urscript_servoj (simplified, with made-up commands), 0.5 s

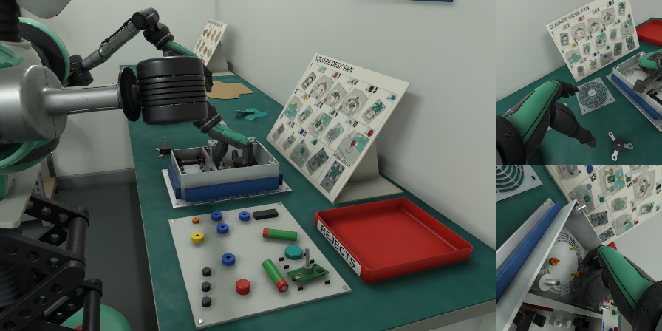R joints 111 20 -108 104 57 -95 86, 525 -63 18, -6 -38 -92, 99 -14 -1, 2, tips 17 33 106, 19 58 107, 6 43 69, -10 42 61, -22 40 55. L joints 37 68 0 128 79 -83 40, 469 244 170, -3 -30 -95, -100 10 0, 96, tips 15 12 123, 21 -106 124, 4 -106 125, -12 -107 122, -28 -104 102. Torso joints 164. Base. Camera 288 -856 433, 29 86 -42, 95 -31 2
right: servoj([1.9339, 0.3570, -1.8806, 1.8133, 0.9910, -1.6559, 1.5043])
right: rq_move(250)
right: set_thumb([0.017, 0.033, 0.106])
right: set_index([0.019, 0.058, 0.107])
right: set_middle([0.006, 0.043, 0.069])
right: set_ring([-0.010, 0.042, 0.061])
right: set_little([-0.022, 0.040, 0.055])
left: servoj([0.6431, 1.1847, 0.0031, 2.2325, 1.3767, -1.4449, 0.7041])
left: rq_move(0)
left: set_thumb([0.015, 0.012, 0.123])
left: set_index([0.021, -0.106, 0.124])
left: set_middle([0.004, -0.106, 0.125])
left: set_ring([-0.012, -0.107, 0.122])
left: set_little([-0.028, -0.104, 0.102])
set_torso([0.164])
set_base([0.000, 0.000, 0.0000])

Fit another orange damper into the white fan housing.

right: servoj([1.9334, 0.3567, -1.8820, 1.8134, 0.9904, -1.6563, 1.5047])
right: rq_move(239)
right: set_thumb([0.018, 0.030, 0.106])
right: set_index([0.019, 0.060, 0.107])
right: set_ring([-0.010, 0.042, 0.060])
right: set_little([-0.021, 0.040, 0.055])
